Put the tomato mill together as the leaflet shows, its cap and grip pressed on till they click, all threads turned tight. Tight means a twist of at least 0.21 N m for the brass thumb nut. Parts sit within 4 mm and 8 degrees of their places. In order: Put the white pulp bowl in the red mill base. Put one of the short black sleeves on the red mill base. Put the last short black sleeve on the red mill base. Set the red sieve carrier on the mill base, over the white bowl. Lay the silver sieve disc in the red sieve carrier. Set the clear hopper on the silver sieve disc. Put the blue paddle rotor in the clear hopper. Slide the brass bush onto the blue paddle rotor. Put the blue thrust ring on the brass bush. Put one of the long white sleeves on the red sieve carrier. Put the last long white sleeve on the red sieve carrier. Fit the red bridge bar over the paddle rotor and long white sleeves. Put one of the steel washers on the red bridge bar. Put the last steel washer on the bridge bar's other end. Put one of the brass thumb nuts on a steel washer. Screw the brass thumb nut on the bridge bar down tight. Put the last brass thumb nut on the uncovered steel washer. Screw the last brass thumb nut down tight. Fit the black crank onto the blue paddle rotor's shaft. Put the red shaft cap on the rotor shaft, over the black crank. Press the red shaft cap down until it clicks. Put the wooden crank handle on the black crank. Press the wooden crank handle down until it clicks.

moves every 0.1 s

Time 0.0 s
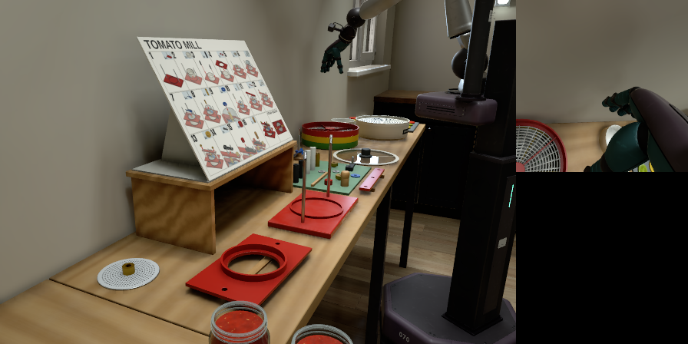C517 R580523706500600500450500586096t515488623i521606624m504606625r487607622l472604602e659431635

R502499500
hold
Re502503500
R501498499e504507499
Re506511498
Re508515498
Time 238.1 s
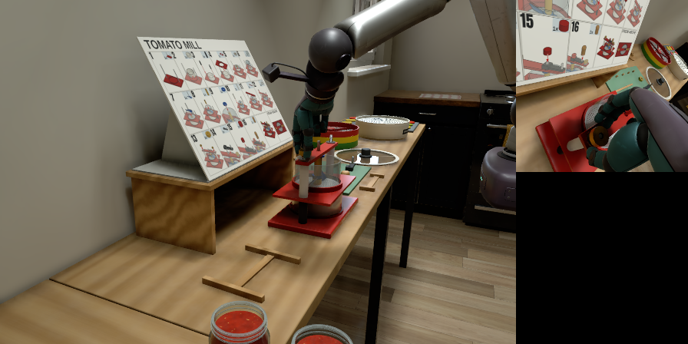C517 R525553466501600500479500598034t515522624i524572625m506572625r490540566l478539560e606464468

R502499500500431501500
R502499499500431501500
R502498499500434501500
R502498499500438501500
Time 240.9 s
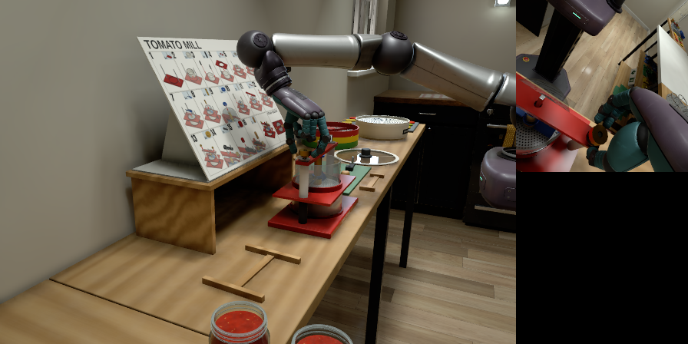C517 R525553466500600500589500455034t515522624i524572625m506572625r490540566l478539560e580503507

Rt500503500i500497500m500497500
Rt500504500i500496500m500495500
Rt500504500i500496500
Rt500504500i500496500m500495500
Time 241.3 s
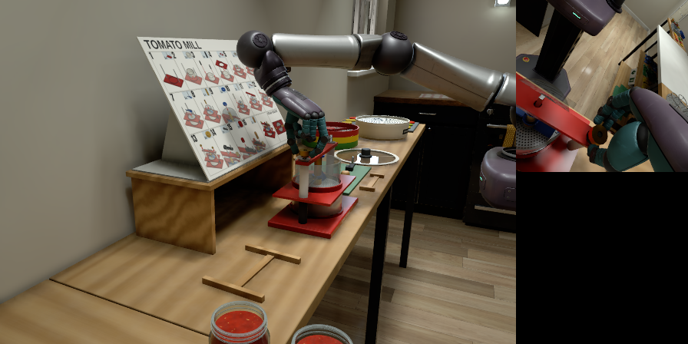C517 R525553466500600501589500455026t515526624i524567625m506567625r490540566l478539560e580503507

Rt500503500i500496500m500495500
Rt500503500i500496500m500495500
Rt500499500i500495500m500501500
Rt500504499i500499500m500498499
Rt501511497i499496498m500495497r500500498l501500498
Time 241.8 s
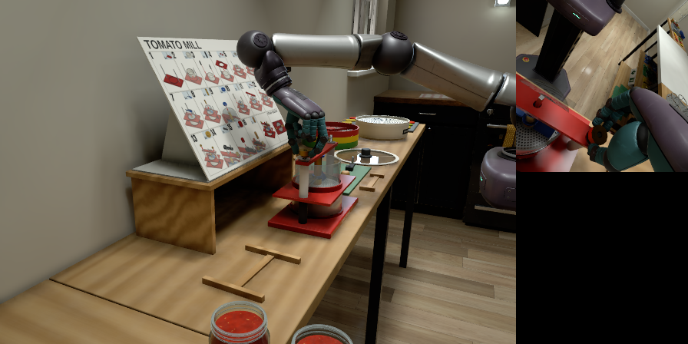C517 R525553466500600501589500455022t515527624i524564626m506565625r490540566l478539560e580503507

Rt501513496i499495498m500493497r500500497
R502500500500502500500t501511497m500494498l501500497
R502499500500518501500r500500497
R502499500500540501500r500500497l501500498
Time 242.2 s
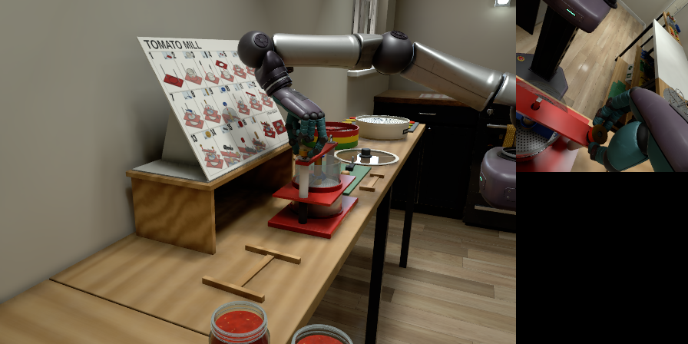C517 R525553466500600501584501446020t516529624i524564625m506564625r490540562l479539556e581503508

R502499500499558501500t500511497m500494498r500500497l500500498
R502499500499567500500r500500497l500500498
R501499500499569500500t501513497i499494499m499493498l500500498
R501499500499570500500t502515496i499493498m499492497r500501497l500501498
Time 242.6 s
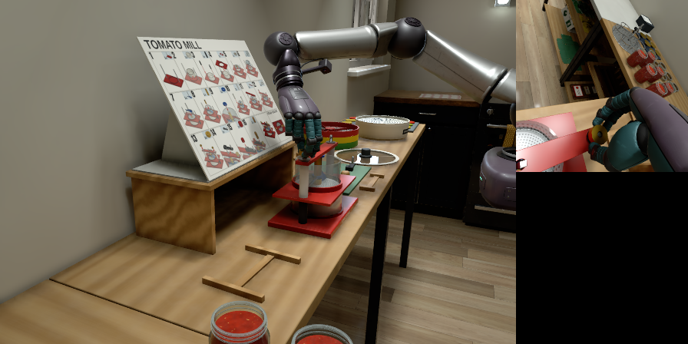C517 R525553466500600501523501403020t515528624i524563625m506564625r490540559l479540554e594494524

R501499499499570501500t502516496l500501498
R501499500499570501500t501512497i499496499m500494498l500501498
R500499500499569501500t501511497m500495498r499501499
R500500500499569501500t501512497l500501499
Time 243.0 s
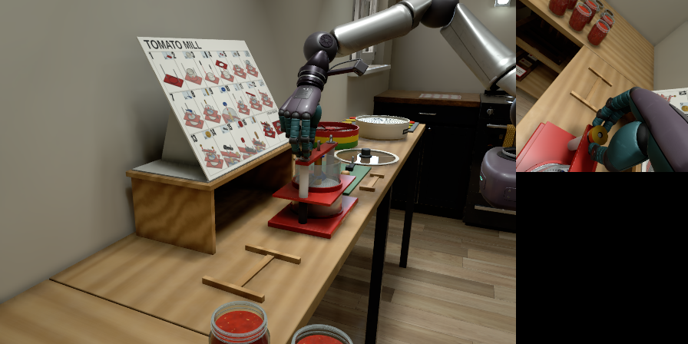C517 R525553466501600501444502417020t515528624i524563625m506564625r490541557l478541552e612476525

R500500500500562502500t502514496i499495498m500494498r500502499
R500500500500554502500t502513497i499496499
R500500501500547502500t502514496
R500500501500543501500t503516496i499495499m500493498e513474429
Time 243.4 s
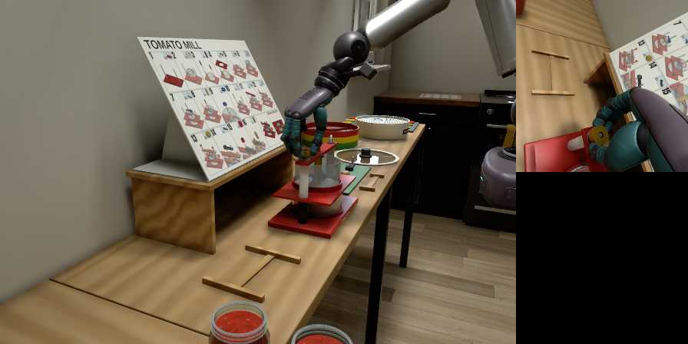C517 R525553466501600500406501467020t515529624i524563625m506564625r490543556l478542551e622457502

R500499501500540501500i499494498m500492497
R500499501500539501500t502516495
R500500501500538500500
R500500501501542500500
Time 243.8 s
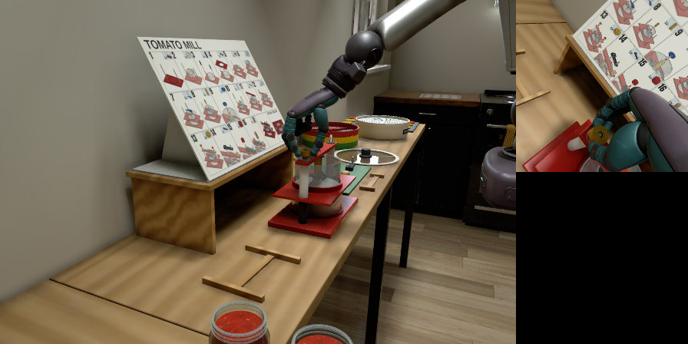C517 R525553466500600499401501513019t515529624i524563625m507564625r490543556l478542551e626452481

R500499501501547500500
R500499501502554500500e488509457
R500499501502560500500
R500499502502565500500t501514496i499495499m499493498
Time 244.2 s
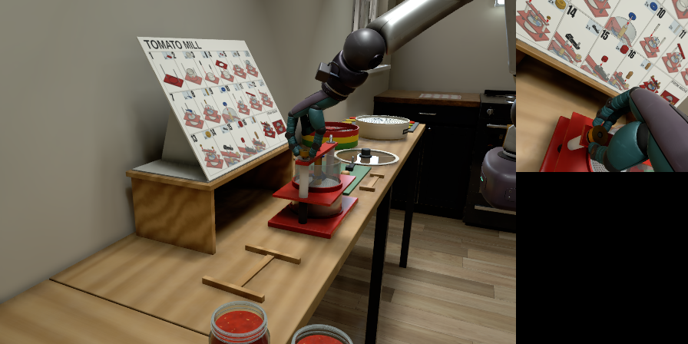C517 R525553466500600499428501569019t516529624i524563625m507563625r490543556l478542551e623454466

R500499502502568500500t501515496
R501499502501569500500t502517495i499495498
R501500501501570500500
R502500501501570500500
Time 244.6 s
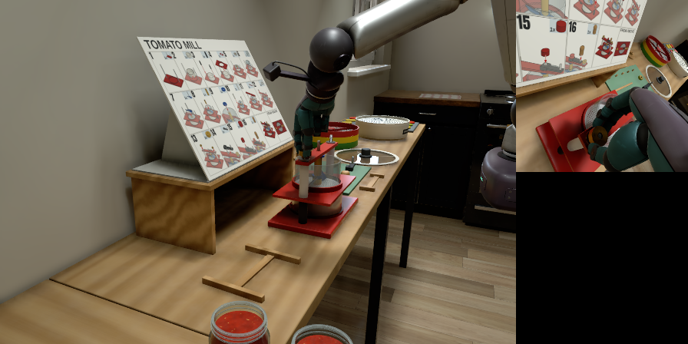C517 R525553466499600500501500600019t515528624i524562624m506563625r490543556l478542551e610464455

R502500501500570499500
R502500501500569499500
R502500500499569499500
R502499500500560499500
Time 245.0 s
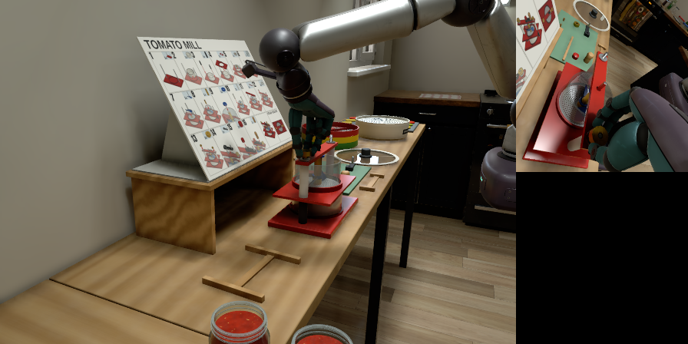C517 R525553466499600500574501567019t515528624i524562624m506563625r490543556l478542551e594478453

R502499500499539499500
R502499500499519499500
hold
hold
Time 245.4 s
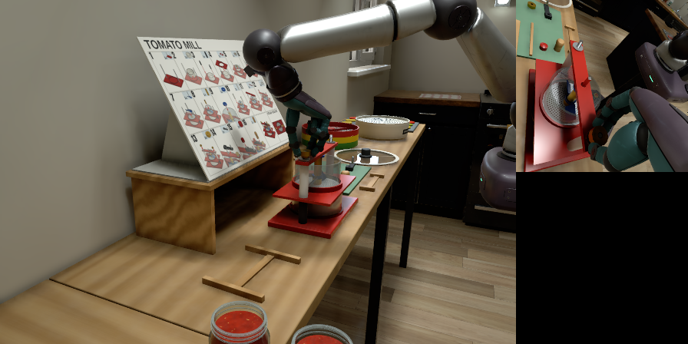C517 R525553466500600500589500547019t515528624i524562624m506563625r490543556l478542551e589484455

hold
Rt502515496i499496499
Rt501506499i500498500m500497499
Rt500499500i500501500m500501500
Rt500497500i500503500m500503500
Rt500496500i500505500m500505500
R501500500t500496500i500506500m500507500r500500503l500499501
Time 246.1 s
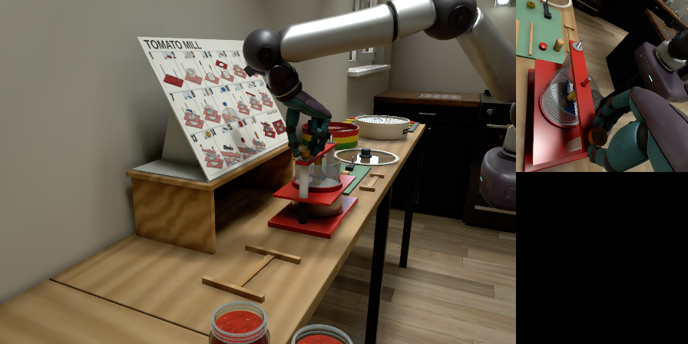C517 R525553466500600500588500547026t515525624i524565625m506566625r490543556l478542551e589484455

Rr500499504l501498505
Rt500499500i500503501r500498507l500499504
R501499501500498500500i500502501l500499503
R501499501500482500500r499501503l500500502
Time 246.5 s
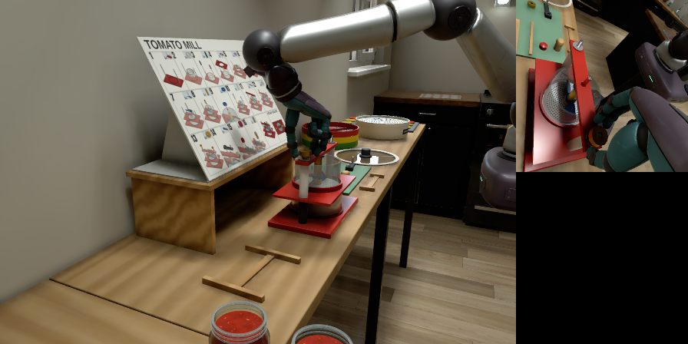C517 R525553466500600500588500547034t515522624i524571625m506571625r490541563l478540555e589484455

R501499501500461500500r500500502e520479491
R502499500500443500500r500500502l500500502
R502499500500435500500
R502499500501432500500r500499501l500500502
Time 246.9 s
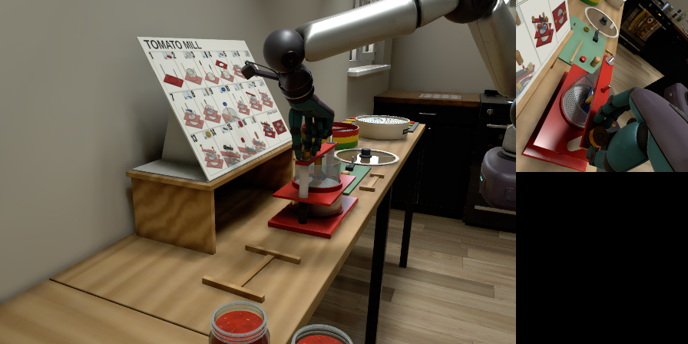C517 R525553466500600499551500586034t515522624i524571626m506572625r490541565l478540558e597475453

R501499500501432501500r500499501
R501499499500432501500l501500501
R501498500500432500500
R502498499500432500500l501499501
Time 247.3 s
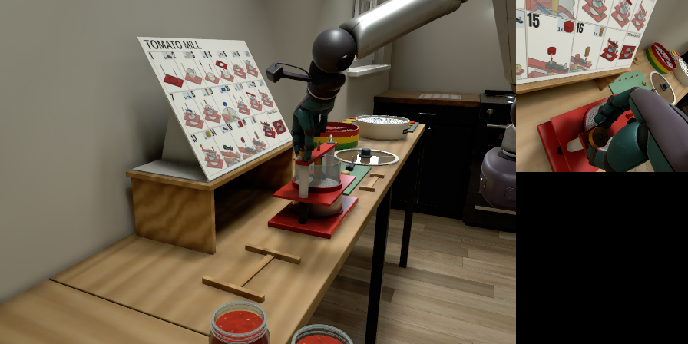C517 R525553466500600499474501597034t515522624i524571626m506572625r490540566l479540559e613462456

R502499499501432501500
R502499499500435501500
R502499499500439501500
R502499500500445501500
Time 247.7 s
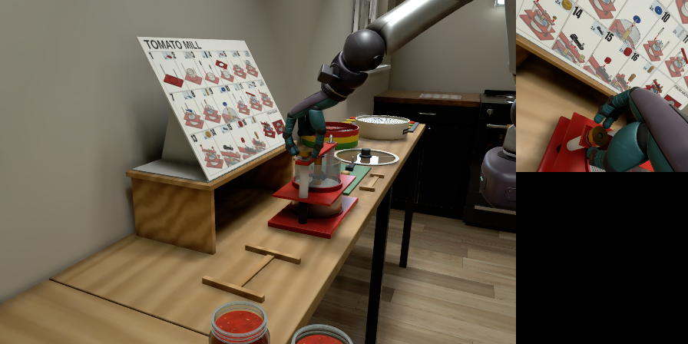C517 R525554466501600500414501551034t515522624i524571626m506572625r490540566l479539560e623454468

R502499500500451501500
R501498501499457501500
R501498501499460501500
R501498502499461501500
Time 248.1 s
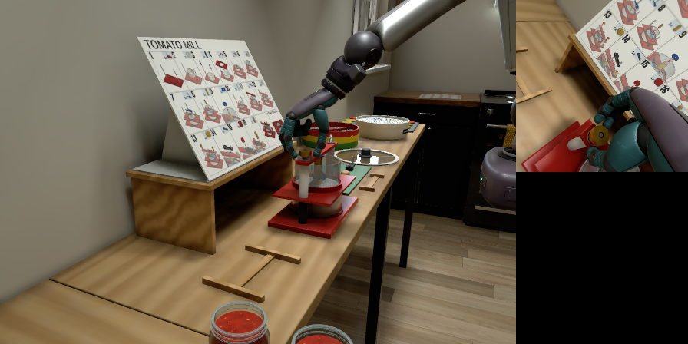C517 R525554466501600501400501499034t515522624i524571626m506572625r490540566l479539560e625453482

R501498501499461501500e491515569
R500498501499461501500
R500497500499456500500
R501497500499447500500
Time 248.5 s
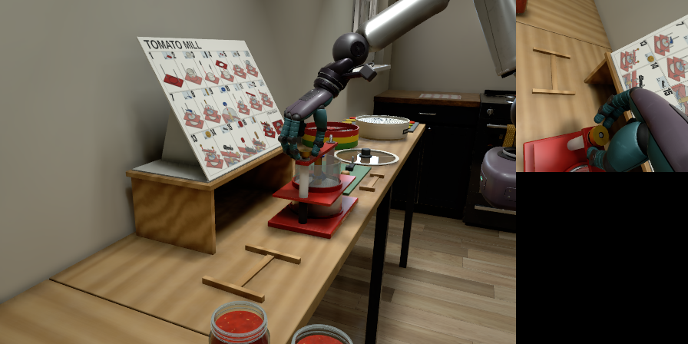C517 R525554466501600502411501454034t515522624i524571626m506572625r490540566l479539560e621459505

R501496501498439500500
R501496502498434501500
R501497503498433500500
R502499502499433500500
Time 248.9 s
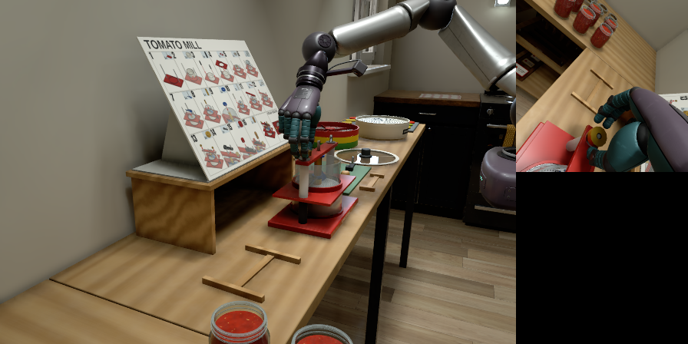C517 R525553466499600501466501406034t515522624i524571626m506572625r490540566l479539560e610480527

R502500501499433499500
R502501500500432499500
R502501500500432499500
R502501500500432499500
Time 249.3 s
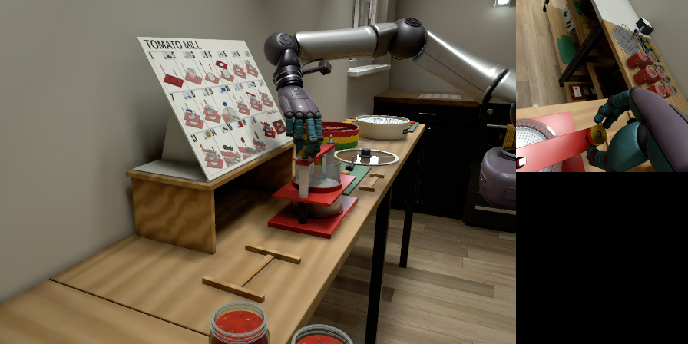C517 R525553466499600500543501410034t515522624i524571626m506572625r490540566l479539560e592496522

R503500500500444499500
R503499500501466498500
R503499500501485499500
R502499501
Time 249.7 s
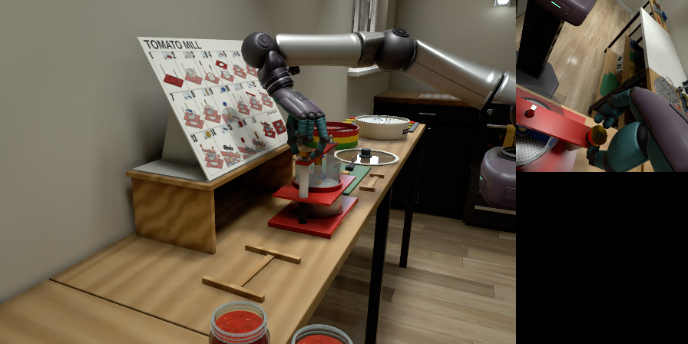C517 R525553466500600499581500441034t515522624i524571626m506572625r490540566l479539560e583502511

R502499500501499500500
hold
hold
hold
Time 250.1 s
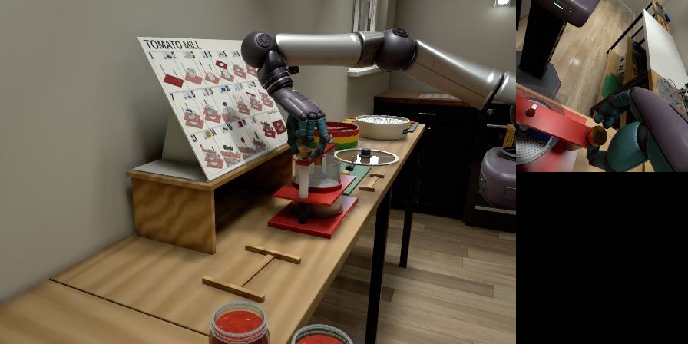C517 R525553466500600500581500442034t515522624i524571626m506572625r490540566l479539560e583501511

Rt500505500i500494500m500495500
hold
Ri500494500m500495500
Rt500504500i500494500m500495500
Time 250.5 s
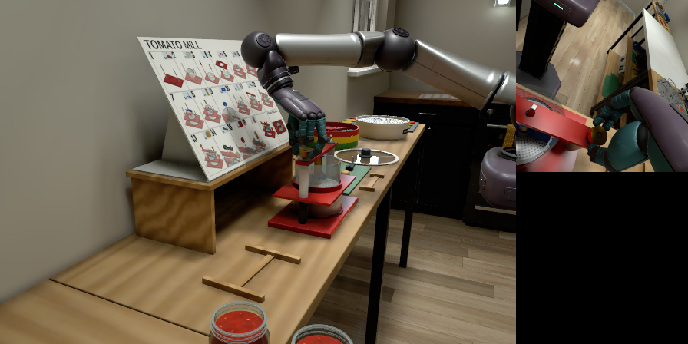C517 R525553466500600500581500442024t515527624i524565626m506566625r490540566l479539560e583501511

Rt500499500i500494500m500495500
Ri500499500m500495500
R501500501t500503499i499496499m500499499
Rt501511498i499493498m500496498r500501498l500501498
Rt501514497i499491497m500495497r500500497l500500497
